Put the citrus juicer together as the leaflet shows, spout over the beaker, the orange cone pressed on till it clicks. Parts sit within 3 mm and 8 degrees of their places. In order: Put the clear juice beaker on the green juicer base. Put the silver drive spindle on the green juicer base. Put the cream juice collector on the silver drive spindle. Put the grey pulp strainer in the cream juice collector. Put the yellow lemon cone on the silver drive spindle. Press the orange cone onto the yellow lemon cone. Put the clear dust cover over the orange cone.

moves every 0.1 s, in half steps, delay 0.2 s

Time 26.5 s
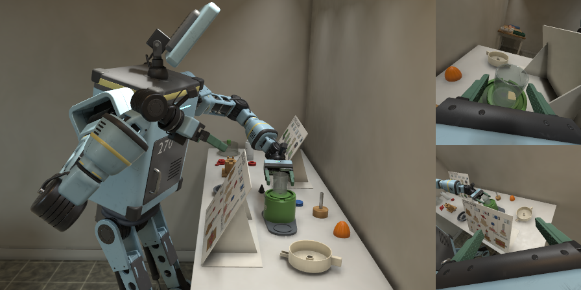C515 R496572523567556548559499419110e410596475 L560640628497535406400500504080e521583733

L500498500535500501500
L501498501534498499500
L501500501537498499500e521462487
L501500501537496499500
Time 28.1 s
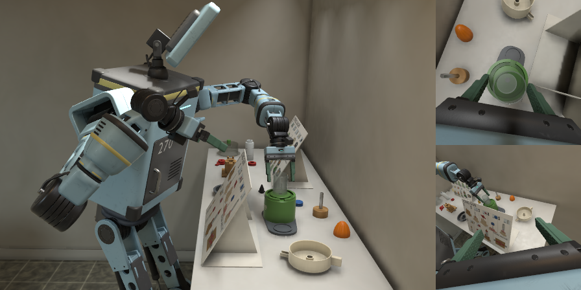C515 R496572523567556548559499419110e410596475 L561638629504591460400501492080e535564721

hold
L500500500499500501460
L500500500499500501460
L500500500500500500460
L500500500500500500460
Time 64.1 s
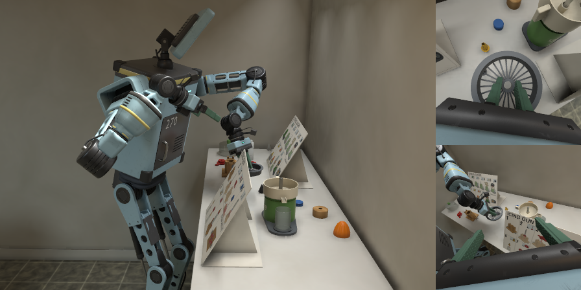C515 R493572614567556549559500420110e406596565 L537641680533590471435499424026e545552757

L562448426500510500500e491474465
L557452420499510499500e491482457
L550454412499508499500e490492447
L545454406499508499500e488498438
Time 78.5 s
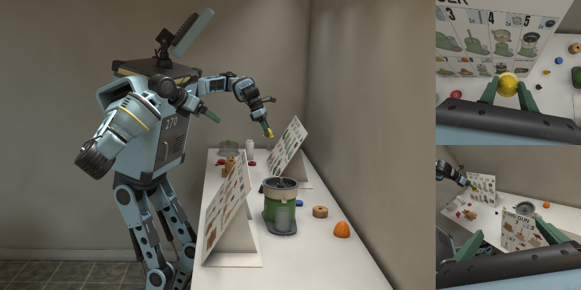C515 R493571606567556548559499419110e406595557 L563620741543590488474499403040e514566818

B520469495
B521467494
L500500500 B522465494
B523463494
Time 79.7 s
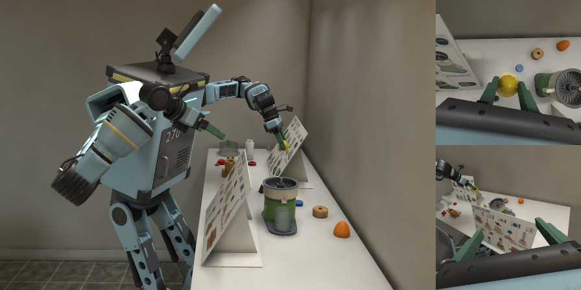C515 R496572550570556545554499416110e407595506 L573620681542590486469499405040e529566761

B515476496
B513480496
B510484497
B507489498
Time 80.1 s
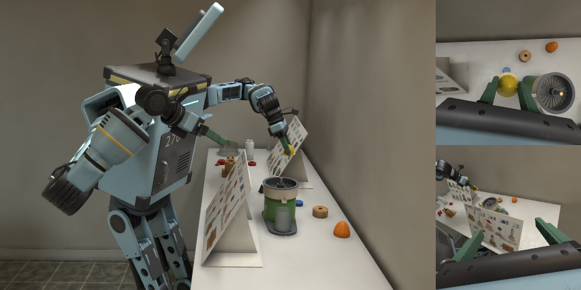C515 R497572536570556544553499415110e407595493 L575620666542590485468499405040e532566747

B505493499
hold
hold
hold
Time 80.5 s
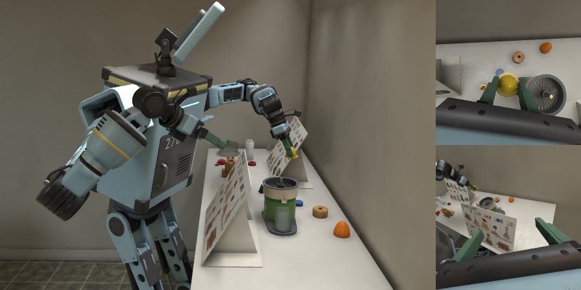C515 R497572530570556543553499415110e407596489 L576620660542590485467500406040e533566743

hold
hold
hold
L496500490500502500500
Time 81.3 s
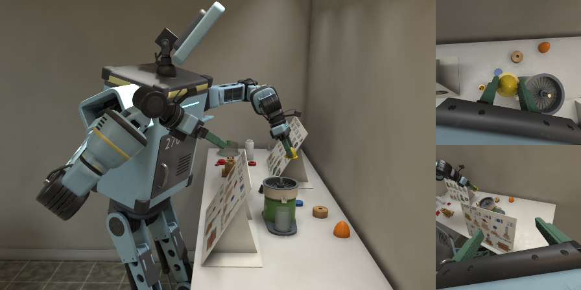C515 R497571531570556543553499415110e407595490 L574620657541590484465499406040e537566739

L460504407500514500500e564494419
L460512410500514500500e559496413
L462520419500512500500
L475528445500508500500
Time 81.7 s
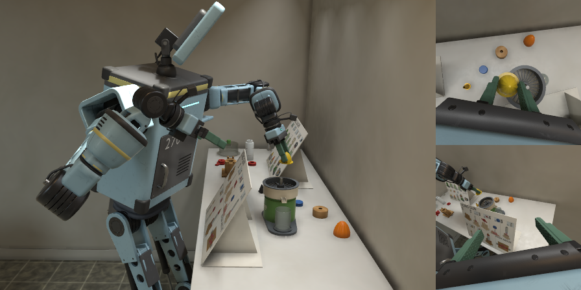C515 R497572531570556543553499415110e407595489 L566621637540590480456499410040e551566722

L489532472500506500500
L496524490
L499518499
L500510500
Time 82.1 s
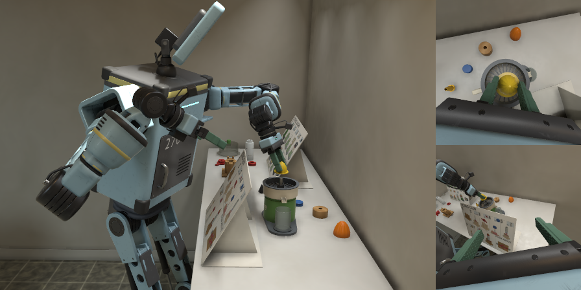C515 R497572531570556543553499415110e407595490 L561627627538590478451500413040e555569714

L500506500
hold
hold
hold
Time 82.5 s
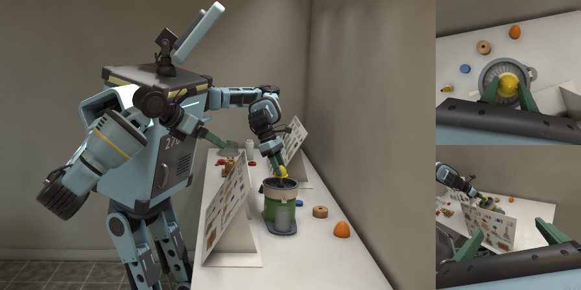C515 R497572531570556543553499415110e407595490 L561629627538590478451500413040e555570714

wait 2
L503502503499500499500
L504504504497498500500
L501508504
L501510501
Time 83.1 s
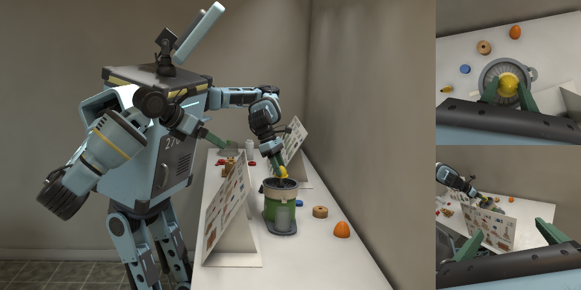C515 R497572531570556543553499415110e407596490 L561629627539589477452499412040e555570715

L500510500
L500512500
L500512500
L500512500
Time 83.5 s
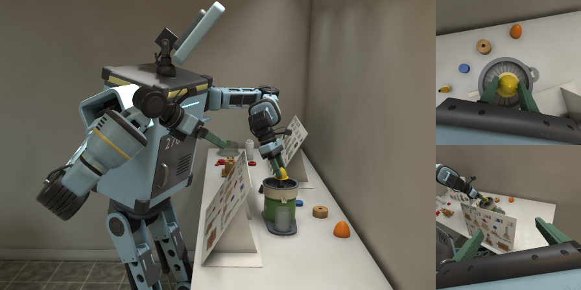C515 R497572531570556543553499415110e407596490 L561632627539589477452498412040e554571715

L500500500
L500500503
hold
hold
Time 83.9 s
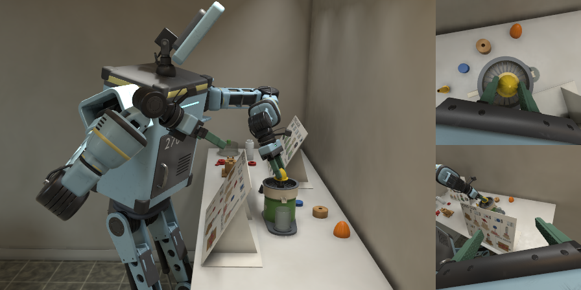C515 R497572531570556543553499415110e407596490 L561632627539589477452498412040e554571715

hold
hold
L500500500500504500500
L500498500501512499500
L499498499501520499500
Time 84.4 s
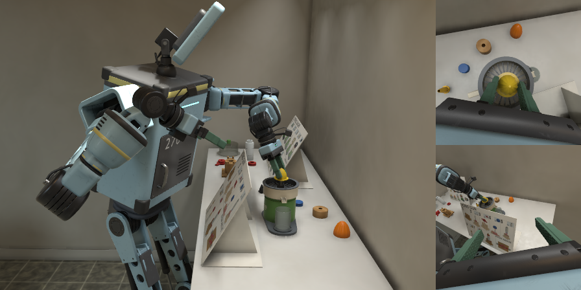C515 R497572531570556543553499415110e407595490 L561632627538589477451498413040e554571715

L499498499500530500500
L499500499500536500500
L499500499500538500500
L499500499500538500500
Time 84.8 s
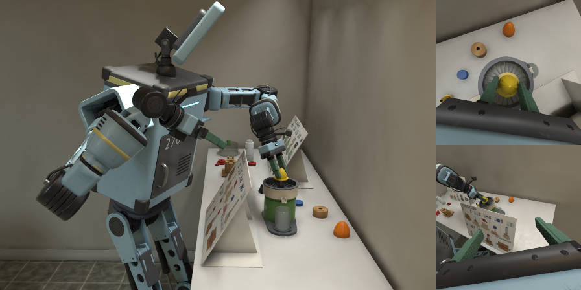C515 R497571531570556543553499415110e407595490 L561631627533589470434500425040e552571719

L499498499500538500500
L499500499500534500500e491490516
L500506500500520500500
L500510500
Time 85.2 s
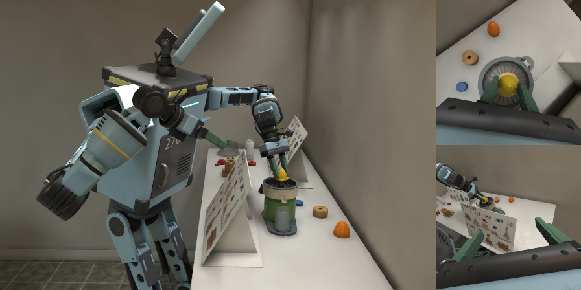C515 R497571531570556543553499415110e407596490 L561632627524589462415500447040e550569724

L500512500
L500510500
L500510500
L500512500
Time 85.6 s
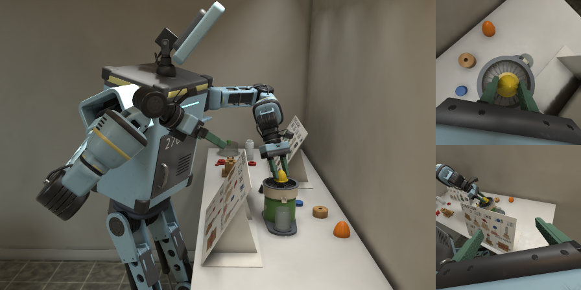C515 R497572531570556543553499415110e407596490 L561634627523589462414500449040e550570724

L500512500
L500512500
L500510500
L500510500
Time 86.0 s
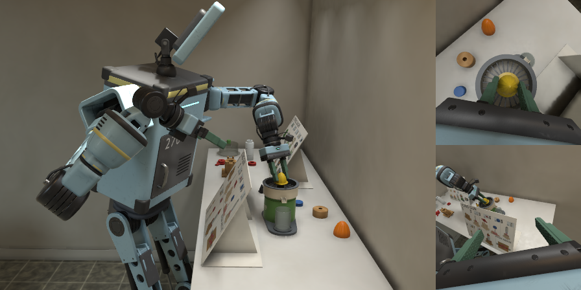C515 R497572531570556543553499415110e407595490 L561636627523589462414500449040e550571723

L500512500
L500500500
hold
hold
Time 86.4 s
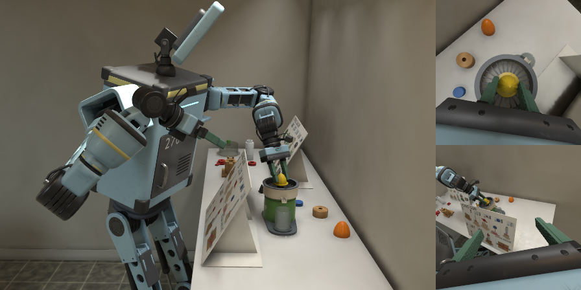C515 R497572531570556543553499415110e407596490 L561637627523589461414500449040e550572723

hold
hold
hold
L500500500500500500537
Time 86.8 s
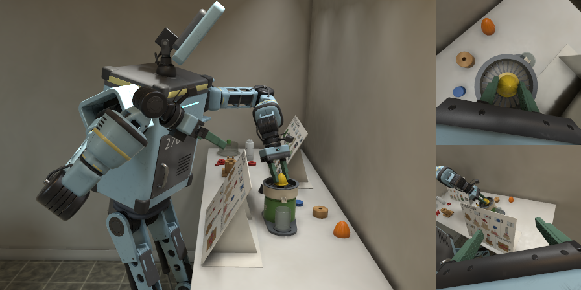C515 R497572531570556543553499415110e407596490 L561637627523589462414500449040e550572723

hold
hold
hold
hold
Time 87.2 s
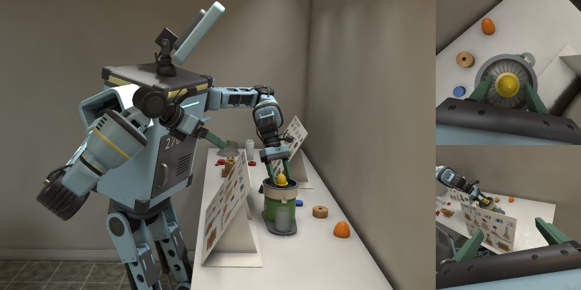C515 R497572531570556543553499415110e407595490 L561637627523589462414500449078e550572723

hold
L500496500
L500488500
L499474501
L500462503
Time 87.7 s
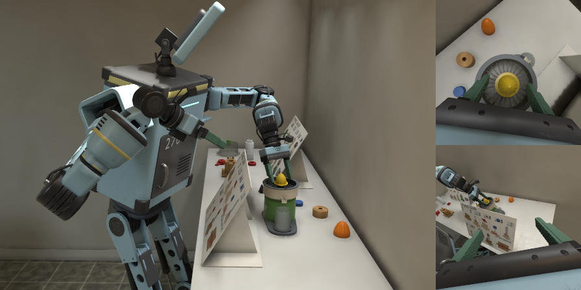C515 R497572531570556543553499415110e407595490 L561636627523589462414500449077e550571723

L516460491500498500500
L547470472500496500500
L572486457500494500500
L583502452500492500500e528494448
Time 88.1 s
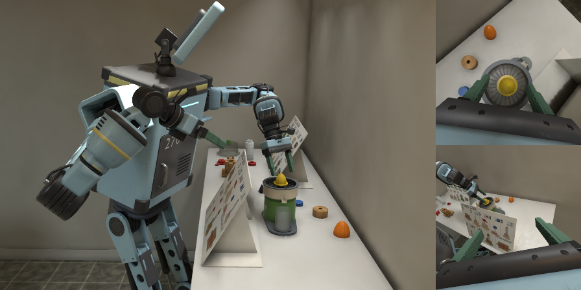C515 R497571531570556543553499415110e407595490 L565628624524589462415500447077e551568722

L583512452499492499500e527498443
L583516452499492499500e526504442
L582524454499492499500
L582528454499492499500
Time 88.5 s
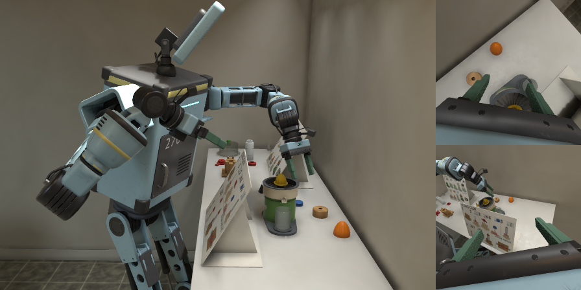C515 R497572531570556543553499415110e407595490 L584630614526589463418500442077e557568709

L582532454499492499500
L576540456499492499500
L570552459499492499500
L564564464500492497500
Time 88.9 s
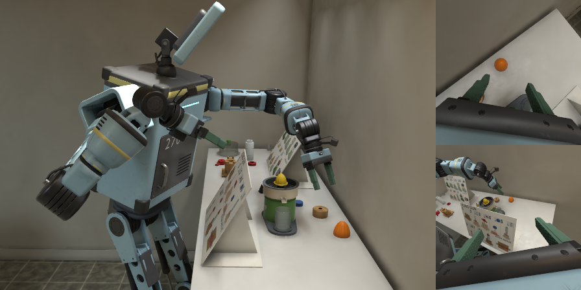C515 R497571531570556543553499415110e407595490 L601637604528589464422500438077e561573695

L553572472500492497500e502532439
L535572482499494499500
L520562490499496499500
L509544498
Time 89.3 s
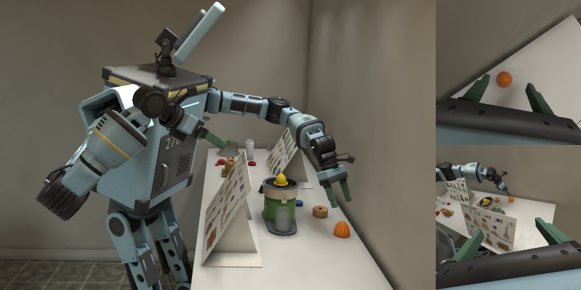C515 R497572531570556543553499415110e407595490 L613652597530589466425500434077e562580681

L501524499501498499500
L500512500
hold
hold
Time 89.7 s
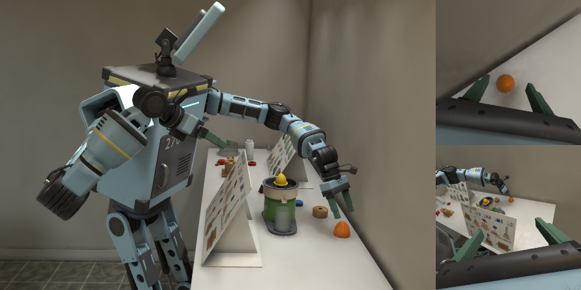C515 R497571531570556543553499415110e407595490 L614658597531589467426501433077e561584679

L500502500
hold
hold
hold
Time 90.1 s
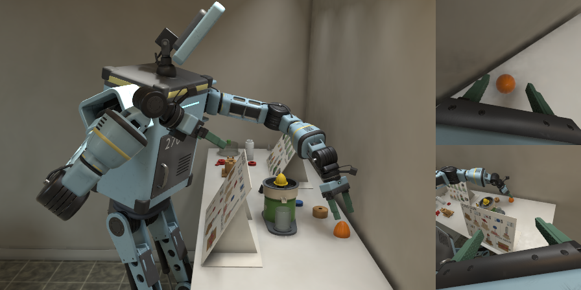C515 R497572531570556543553499415110e407596490 L614659597531589467426501433077e561584678

L500514503
L500532503
L499558501499500501500
L500570500
L500560500
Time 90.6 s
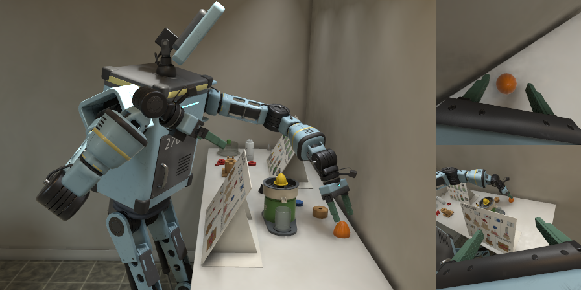C515 R497572531570556543553499415110e407596490 L614664597531589467426501433077e560588677

L501534499
L501516501
L500506500
L500502500
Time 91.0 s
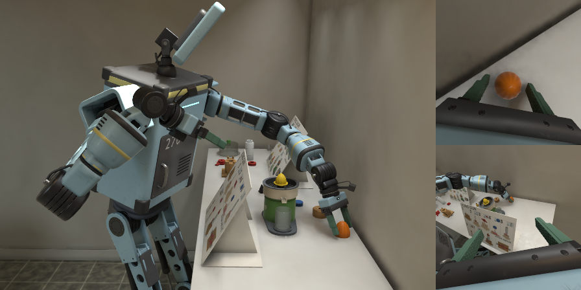C515 R497571531570556543553499415110e407595490 L613675597531589466426500433077e558593674

hold
hold
hold
L500500500499500499460
L500500500499500499460
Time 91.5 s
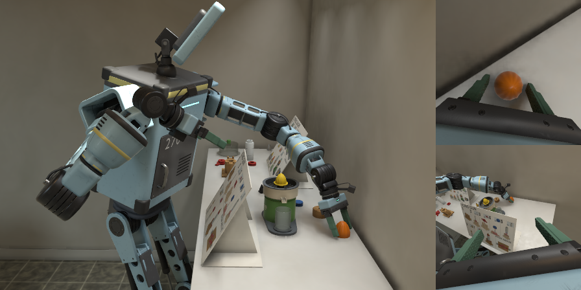C515 R497572531570556543553499415110e407596490 L613675597531589466426500433077e558593674

L500502500500500500460
L500500500501500501460
L500500500500500500490
L500500500500500500490
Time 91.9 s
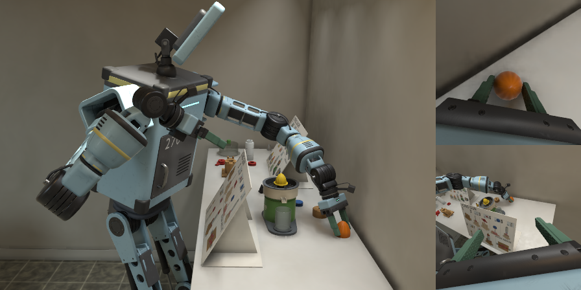C515 R497572531570556543553499415110e407596490 L613675597531589466426500433058e558593674

L500496500500498500490
L500488500
L499470501
L499448501
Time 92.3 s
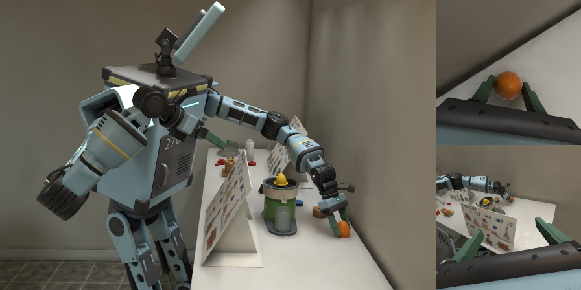C515 R497572531570556543553499415110e407596490 L613674597532589466427500432058e558593675

L494424502500498500500
L487406506500496500500e512444535
L477398513501494501500e510438542
L466398519e506442548
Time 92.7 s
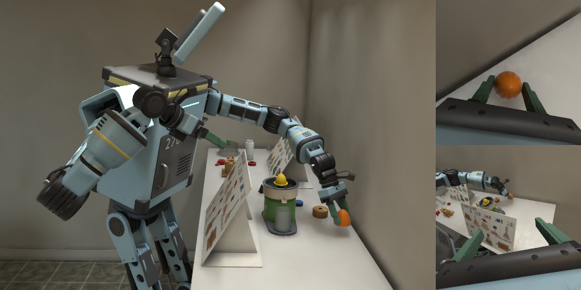C515 R497571531570556543553499415110e407596490 L612658598533588466428500431058e561584681

L456408526501496501500e503450554
L446414532500496500500e497454556
L433428539500496503500
L424434541499494501500
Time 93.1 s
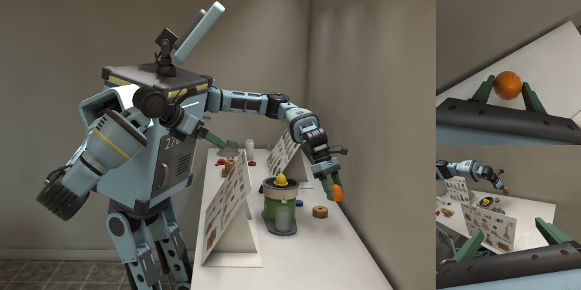C515 R497572531570556543553500415110e407596490 L603638603534589468430501428058e561573693

L415452546501494501500
L412462549501496501500
L409470551501496501500e480482556
L408476553501496501500e480484553
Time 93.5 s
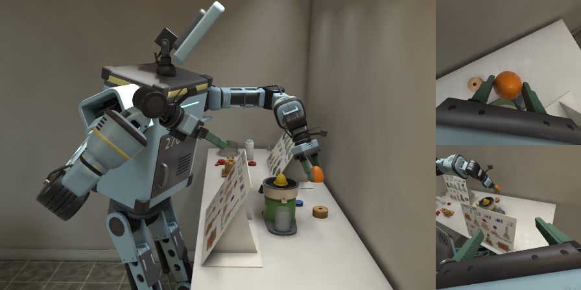C515 R497572531570556543553499415110e407596490 L585625613535588469433500426058e558567706

L408486553501496501500e479492548
L409504551501496501500e479504543
L430516538500496500500e484508530
L465536518
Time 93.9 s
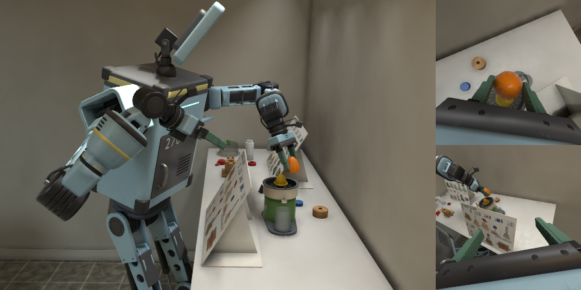C515 R497571531571556543553499415110e407595490 L565622624536588470436500423058e553566717

L493536504
L501524499500500503500
L501512499
L500506500
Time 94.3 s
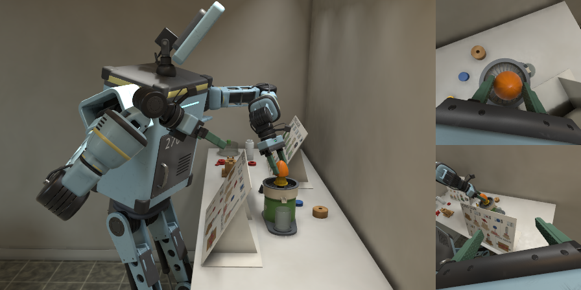C515 R497572531570556543553499415110e407596490 L561628627535589470437499423058e553569719

L500504500
L500502500
hold
hold
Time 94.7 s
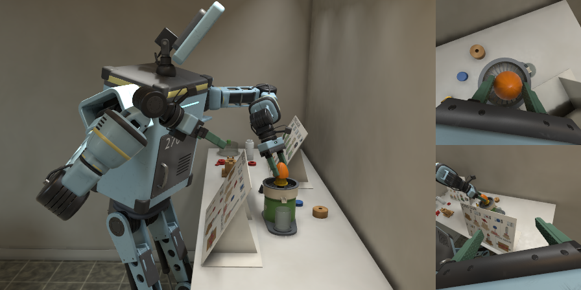C515 R497572531570556543553499415110e407595490 L561629627535589470437499423058e553569719

hold
L501502501
L504506502
L503510500
L500510500
L500510500
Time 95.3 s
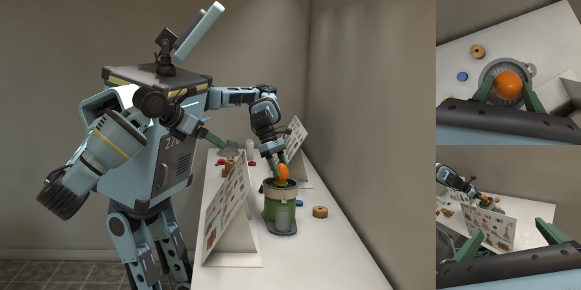C515 R497572531570556543553499415110e407595490 L561631627535589470437499423058e552570719

L500512500
L500512500
L500512500
L500512500
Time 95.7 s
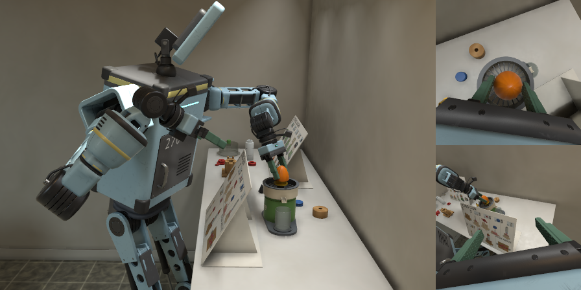C515 R497572531570556543553499415110e407595490 L561633627535589470437499423058e552571719

L499510501
L499510501
L500510500
L500510500
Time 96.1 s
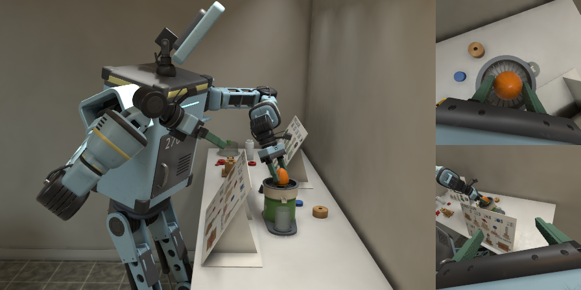C515 R497572531570556543553499415110e407595490 L561636627535589470436499423058e552572719

L500510500
L500512500
L500516500
L500520500
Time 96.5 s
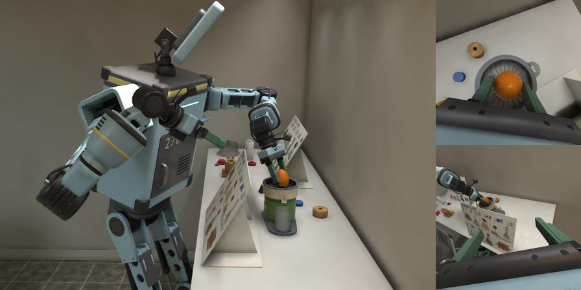C515 R497572531570556543553499415110e407596490 L561636627536588470436499423058e552573719

L500522503
L501526501
L500528503
L500528503
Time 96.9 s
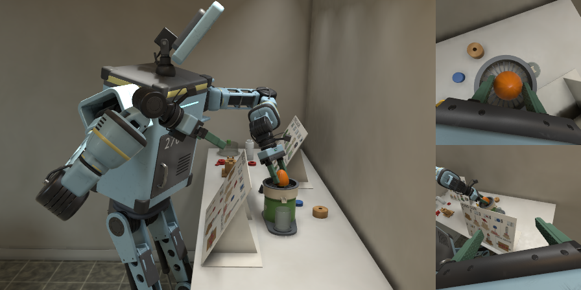C515 R497572531570556543553499415110e407596490 L561637627537588469436499423058e552573719

L501526501
hold
hold
hold
